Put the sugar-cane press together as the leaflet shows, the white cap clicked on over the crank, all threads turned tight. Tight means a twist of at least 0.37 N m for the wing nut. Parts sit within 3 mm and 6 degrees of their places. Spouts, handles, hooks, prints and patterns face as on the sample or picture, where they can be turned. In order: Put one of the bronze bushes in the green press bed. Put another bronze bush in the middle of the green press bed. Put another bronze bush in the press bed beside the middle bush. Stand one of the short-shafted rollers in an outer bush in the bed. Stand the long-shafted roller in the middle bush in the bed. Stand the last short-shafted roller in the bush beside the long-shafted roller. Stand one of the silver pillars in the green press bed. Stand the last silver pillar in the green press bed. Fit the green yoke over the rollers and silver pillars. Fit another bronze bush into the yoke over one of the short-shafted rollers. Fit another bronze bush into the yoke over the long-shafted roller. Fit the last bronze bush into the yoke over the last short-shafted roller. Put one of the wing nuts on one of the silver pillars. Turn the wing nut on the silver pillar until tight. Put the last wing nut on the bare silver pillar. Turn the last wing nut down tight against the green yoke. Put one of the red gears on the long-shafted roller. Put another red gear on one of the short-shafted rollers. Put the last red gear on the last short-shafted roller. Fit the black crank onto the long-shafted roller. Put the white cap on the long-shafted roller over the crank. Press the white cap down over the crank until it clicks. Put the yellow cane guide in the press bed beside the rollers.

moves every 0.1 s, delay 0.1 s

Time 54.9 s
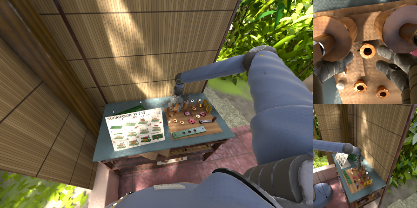C546 R547700423500600500600500498040t500468676i515531678m485531678e619551370 E487546

hold
hold
hold
R500501498
R501505497
R502509497
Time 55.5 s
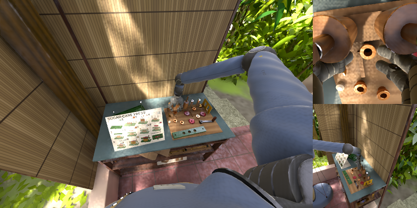C546 R547701423500600500600500498040t500468676i515531678m485531678e619551371 E487546

R502512497
R501513497
R500511497e500515500
R500507498e503516498
R500504499e503515498
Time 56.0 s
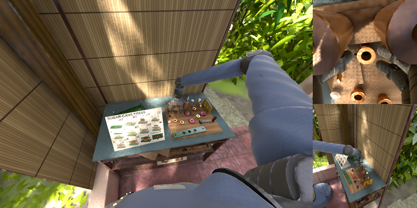C546 R548707422500600500600500498040t500468676i515531678m485531678e619555371 E487546

hold
hold
hold
Rt500505500i500496500m500494499
hold
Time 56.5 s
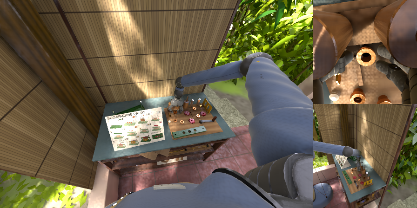C546 R548708422500600500600500498040t500468676i515530678m485531678e620558370 E487546

Rt500505500i500496500m500494500
Rt500505500i500496500m500496500
Rt500505500i500496500m500496500
Rt500499500i500496500m500495500
Rt500501500i500501500m500499500
Rt500505498i500497499m500497499
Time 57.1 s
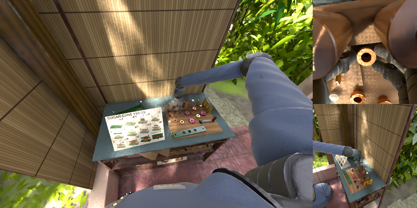C546 R548708422500600500600500498028t500474677i515524678m485523678e620558370 E487546

Rt500511496i500495498m500495498
Rt500509497
Ri500494499
Rm500494498
hold
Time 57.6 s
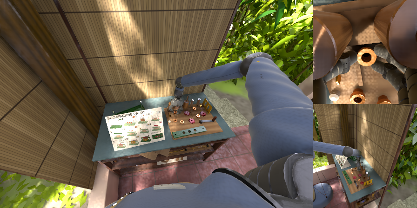C546 R548708422500600500600500498025t500476676i515524678m485523678e620558370 E487546

Ri500494498
hold
R499497499
R499493499t500508498m500494498
R500486499500501500500t500509498i500494498
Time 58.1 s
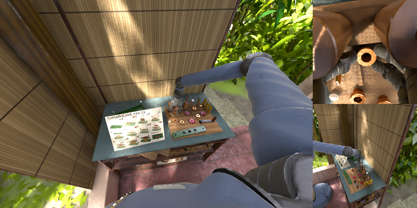C546 R548707422500600500600500498025t500476676i515524678m485523678e620558370 E487546

R500479498
R499471498500501500500t500509497m500493498
R499462499500502499500i500493498
R495455499500503499500t500510496i500492497m500492497
R488450498500503500500t500511496e498475500
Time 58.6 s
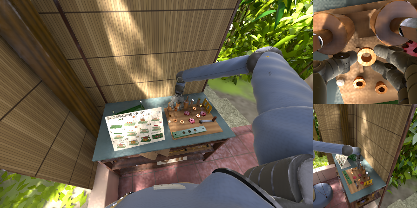C546 R547690422500600501600500495024t500477676i515524678m485523678e624549368 E487546

R477455498500504500500e491478504
R463466498500504499500i500492498
R453482497499504499500
R447495497499504499500
R446505496500503499500
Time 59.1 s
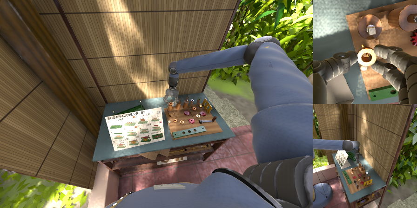C546 R531676422501600500599499488024t500477676i515524678m485523678e616542372 E487546

R446508497500503500500
R448509497500503500500e456511516
R448510495500502500500e456510515
R447509496501502500500e456511513
R447509497501503500500e454514511
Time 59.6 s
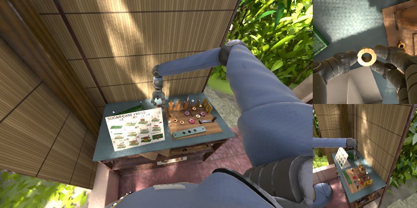C546 R502683420502600500599498483024t500477676i515524678m485523678e592549381 E487546

R447511496500504500500e453517510
R447508497501504500500e452514508
R448510496501504500500e451515506
R448509496501504500500
R448509497501504500500
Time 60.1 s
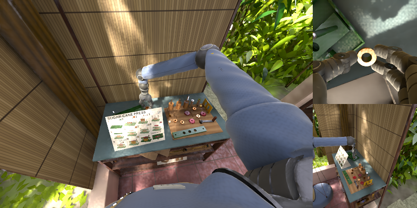C546 R474688419503600500597497476024t500477676i515524678m485523678e566554385 E487546

R447510496501504500500
R448510496501504500500
R450509497501503500500
R454510497501503500500
R460509497501503500500
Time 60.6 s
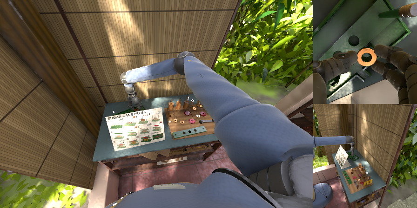C546 R447695418503600500595497469024t500477676i515524678m485523678e539562385 E487546

R469508497500503500500
R479506497
R487504498501502501500
R491503498
R494502499501501500500
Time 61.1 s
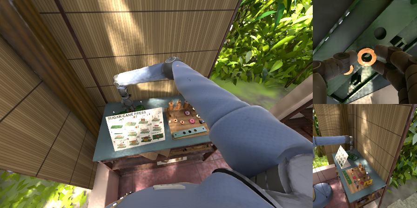C546 R434699417503600500594497465024t500477676i515524678m485523678e524568381 E487546

R495501499
R496500498
R497500498
hold
R499499499500501500500
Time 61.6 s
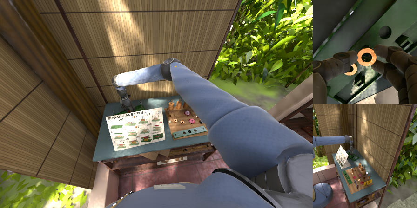C546 R432700417503600500593497464024t500477676i515524678m485523678e522569381 E487546

hold
hold
R500500498501500500500
R501503497502500501500
R501505497502500501500
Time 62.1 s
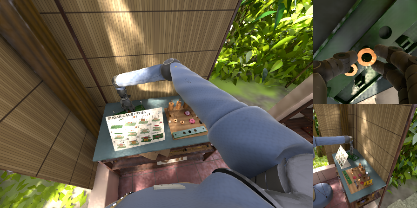C546 R432701417503600501593498463024t500477676i515524678m485523678e522569381 E487546

R500505498
R500504499
R499504499
R499503499
R500504498
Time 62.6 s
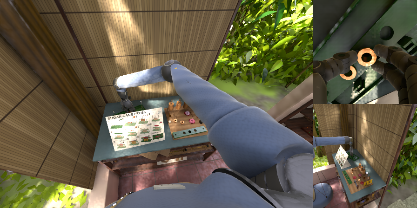C546 R432704417502600502593499463024t500477676i515524678m485523678e523571381 E487546

R500504498
R500503499
R500503499
hold
hold
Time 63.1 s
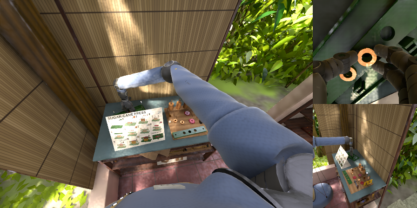C546 R432705417502600502593499463024t500477676i515524678m485523677e522572381 E487546

Rt500505499i500495499m500495499
R500502498t500499500i500499500m500499500
R500501498499500501500t500498500i500501500m500501500
R500500499498500502500t500497500i500503500m500503500
R500497499t500497500i500504500m500504500
R499492499
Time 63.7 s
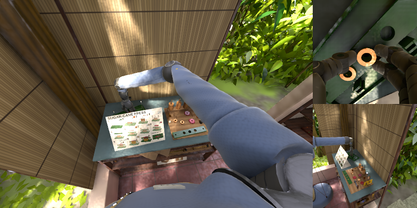C546 R432705417500600500593500463029t500474676i515526678m485525678e524572381 E487546

R498485498t500497500i500502500m500502500
R497481499
R491486502t500498500m500501500
R486494504
R488503503m500501500
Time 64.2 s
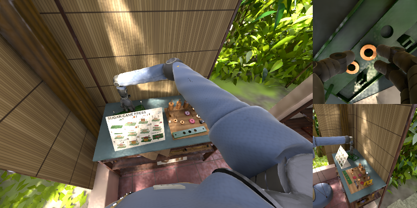C546 R430699418500600500593501463035t500471676i515529678m485528678e524569381 E487546

R494507502
R498509500t500499500
R500509499500500500500
R500510498
R499511499
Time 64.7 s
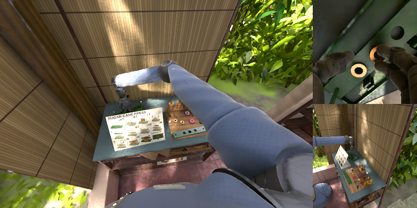C546 R427703419500600500593500463036t500470676i515529678m485529678e519572380 E487546

R499512499m500501501
R499513499i500502502
R499513499m500502502
Ri500503503m500502503
Rm500503503
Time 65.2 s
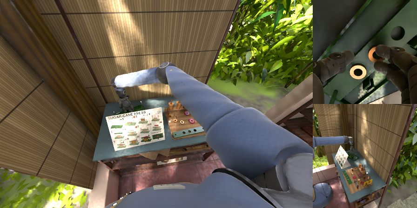C545 R427704420502600499593498463035t500470676i515527676m485528676e515573380 E487546

hold
Ri500504503m500503503
R500513498m500503504
Ri500504504
R500509498
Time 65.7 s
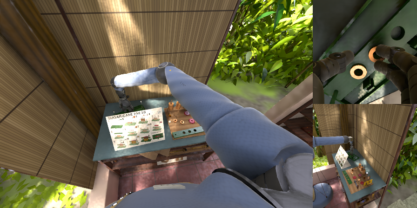C545 R427704420502600499593497463036t500470676i515527677m485528677e514573380 E487546

R500505498m500504504
R503495498i500505503
R507484497501501502500t500498501i500507502m500506502
R517471495501503502500i500504500e531479510
R528463494501504501500i500500498m500500498
